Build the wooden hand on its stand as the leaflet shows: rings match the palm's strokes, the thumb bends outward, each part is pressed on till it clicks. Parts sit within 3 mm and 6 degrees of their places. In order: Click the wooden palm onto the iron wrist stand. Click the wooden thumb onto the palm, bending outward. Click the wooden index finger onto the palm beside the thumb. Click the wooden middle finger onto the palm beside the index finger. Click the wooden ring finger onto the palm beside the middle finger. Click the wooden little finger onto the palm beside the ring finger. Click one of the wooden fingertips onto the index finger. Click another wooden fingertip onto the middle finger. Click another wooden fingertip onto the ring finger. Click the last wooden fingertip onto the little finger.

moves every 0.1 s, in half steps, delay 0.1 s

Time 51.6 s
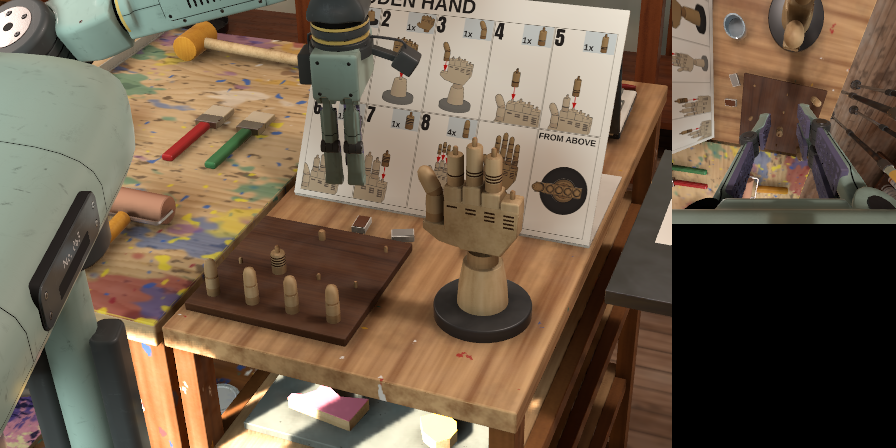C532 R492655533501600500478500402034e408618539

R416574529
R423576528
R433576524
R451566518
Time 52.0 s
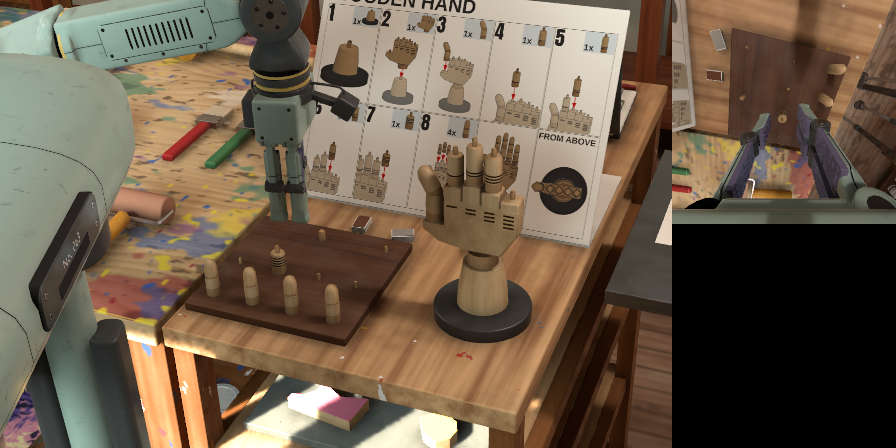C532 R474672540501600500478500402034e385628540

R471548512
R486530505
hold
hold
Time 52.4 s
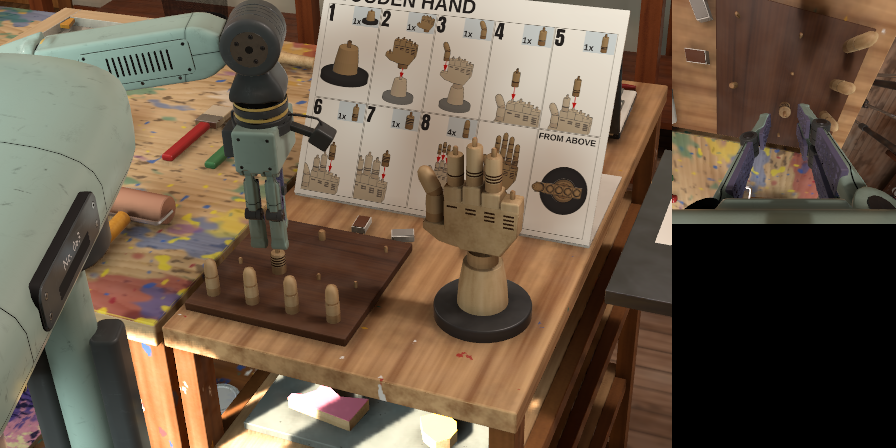C532 R470680542500600500478500402034e380633540

hold
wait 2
R500510500
R500522500
R502536499
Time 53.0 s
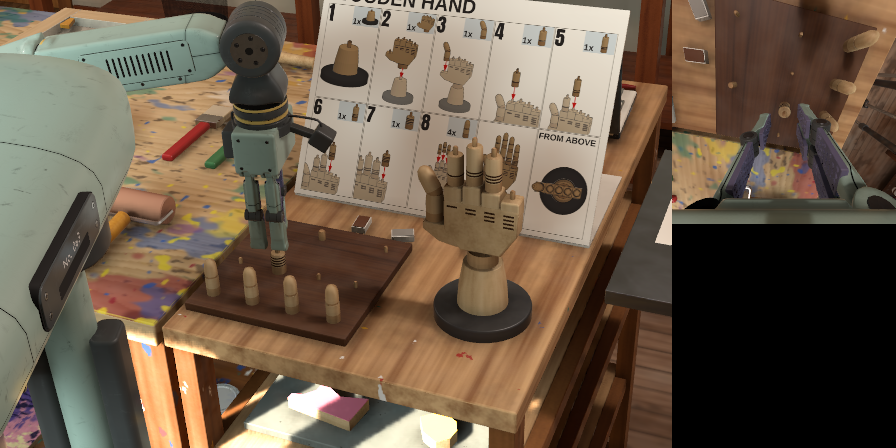C532 R470681541500600500478500402034e380633540

R502540499
R502534499
R500522500
hold
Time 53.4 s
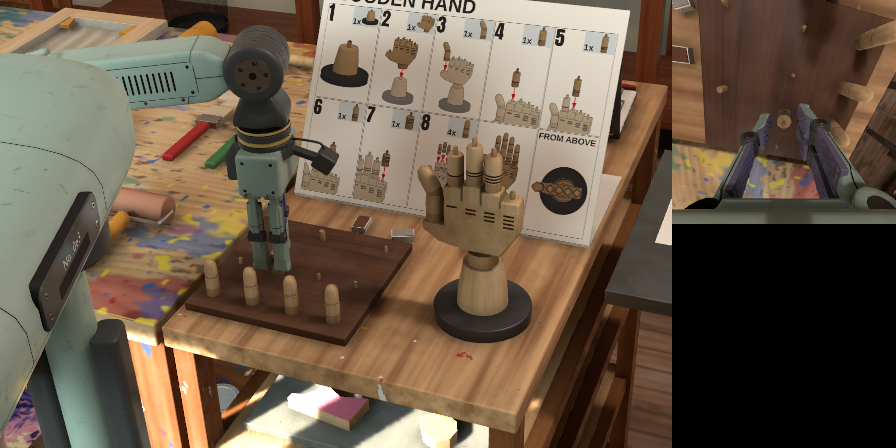C532 R470688541500600500478500402034e380636541

R500504500
hold
R500500500500500500466
hold
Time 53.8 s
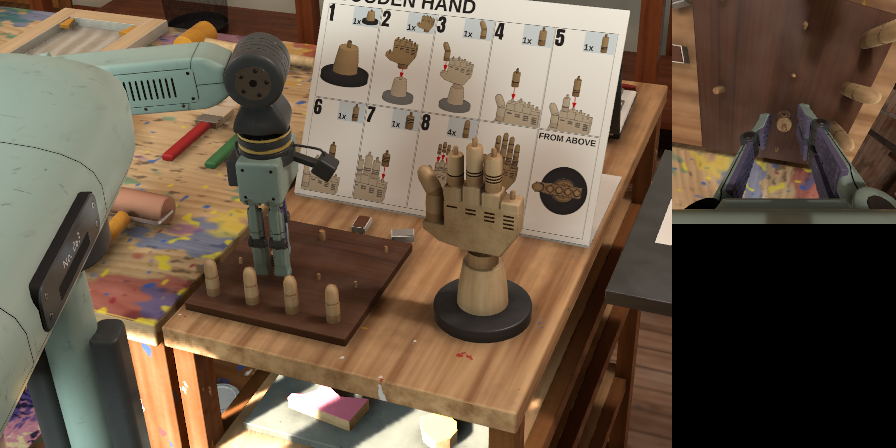C532 R470689541500600500478500402033e380637541

hold
hold
hold
hold
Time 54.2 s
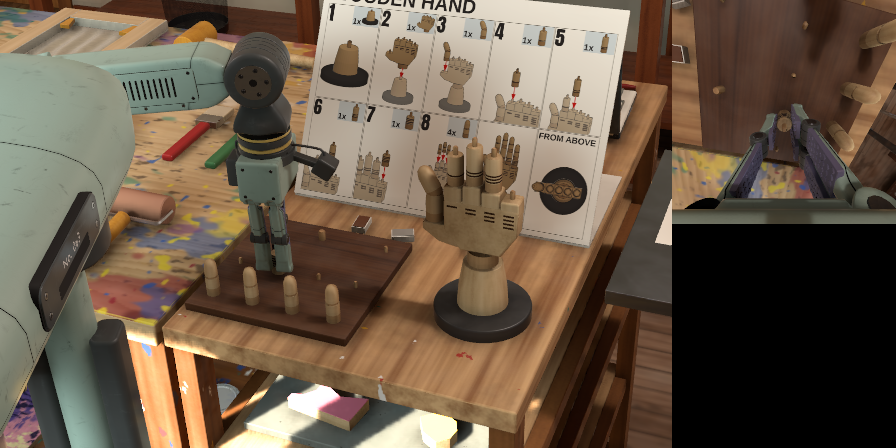C532 R470689541500600500478500402017e380637541

hold
hold
hold
hold
R500486500
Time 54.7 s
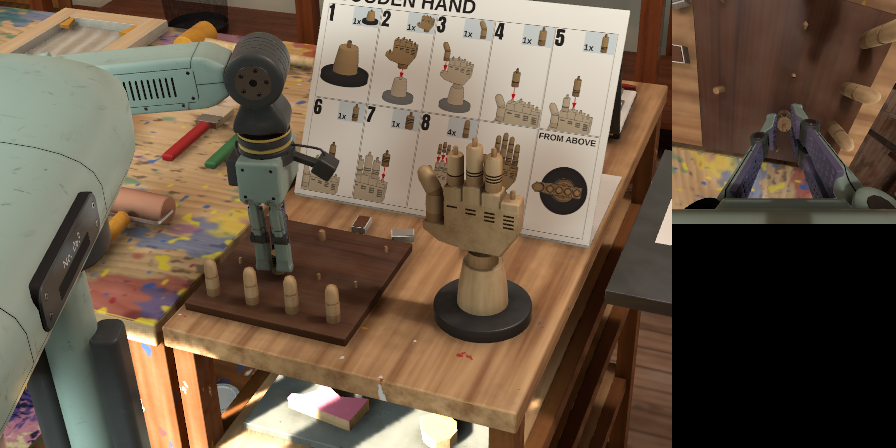C532 R470689541500600500478500402016e380637541

R502466499
R517442492
R533426485
R549418475
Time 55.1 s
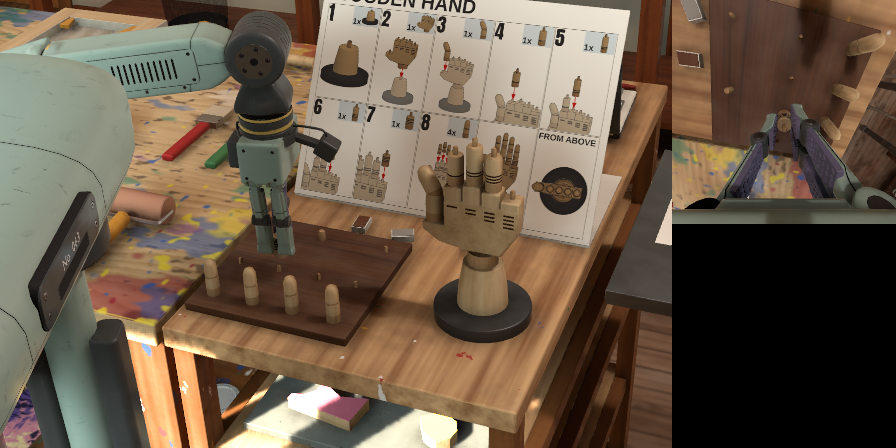C532 R472680540500600500478500402016e381633540

R557420466
R564424462
R567424459
R568428461
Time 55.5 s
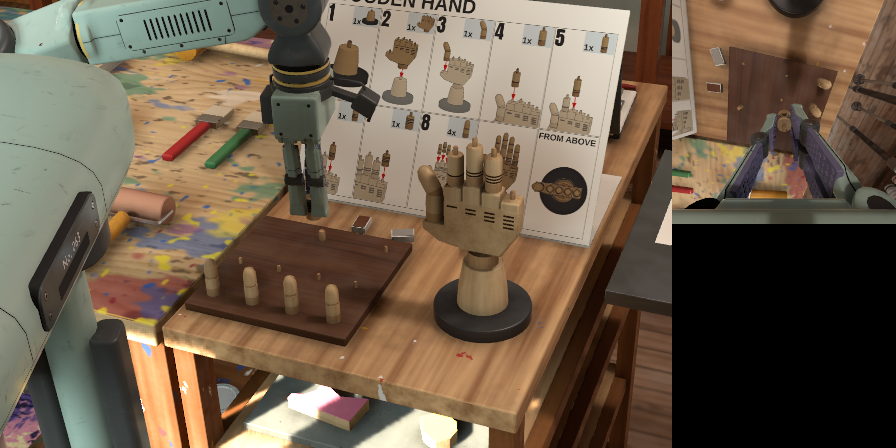C532 R486662532500600500478500402016e398620540

R570430460
R573432460
R575434460
R579438462
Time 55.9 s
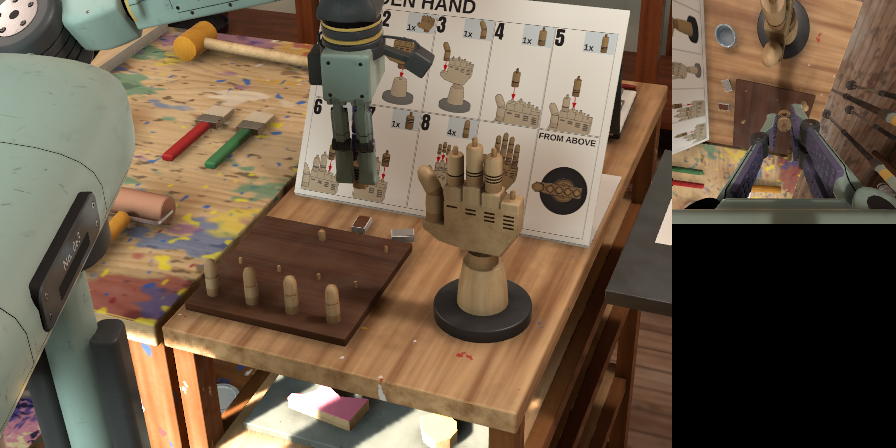C532 R499649525500600500478500402016e411613537

R582440465
R584446469
R589450472
R594462479
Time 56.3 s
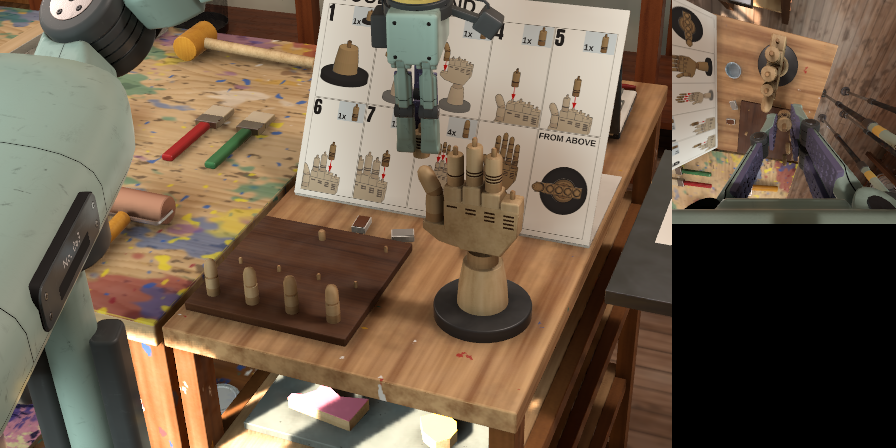C532 R519635516499600499478499402016e435605528

R598478486
R585508496
R565534503
R539558508
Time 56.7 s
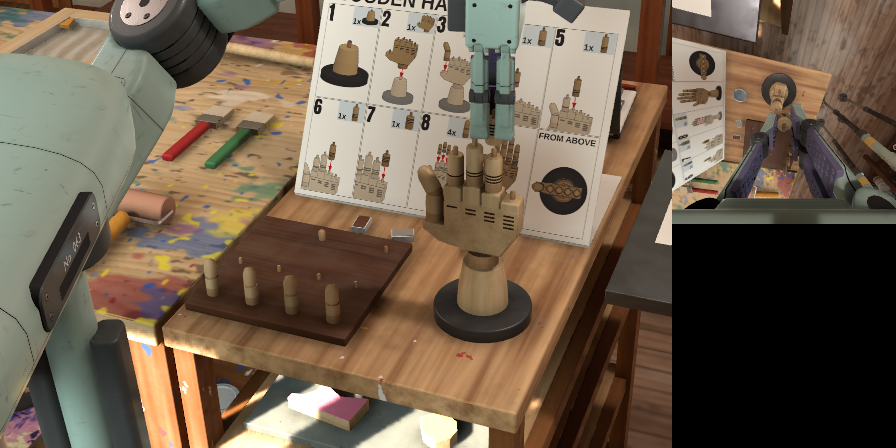C532 R536635514499600499478499402016e453607520

R518570507
R504558502
R498538501
R498518501
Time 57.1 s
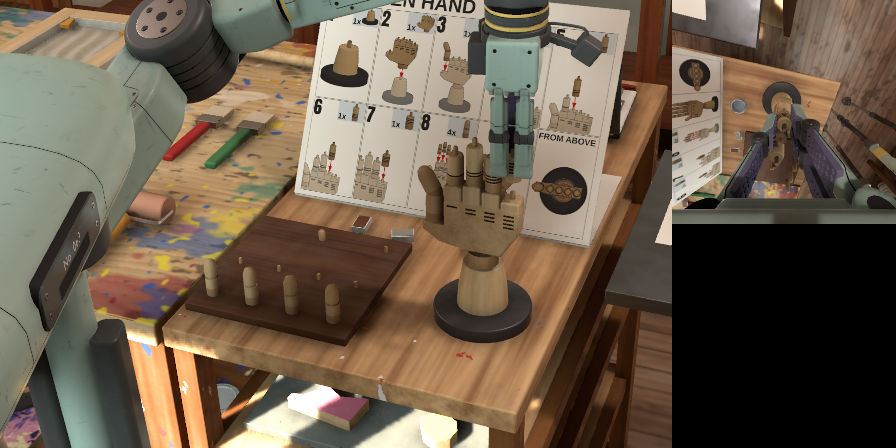C532 R538646515500600500478500402016e452612523

hold
hold
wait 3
R503504500
R503510500
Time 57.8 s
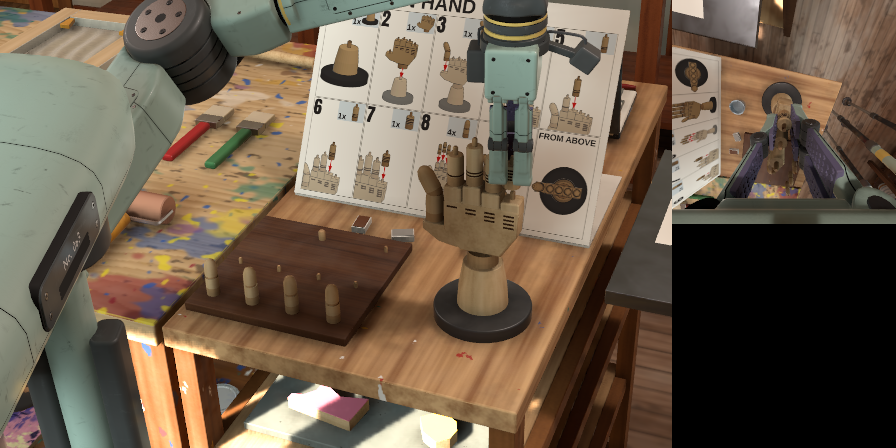C532 R538647515500600500478500402016e452612524

R502516499
R500516500
R498516501
R500516500
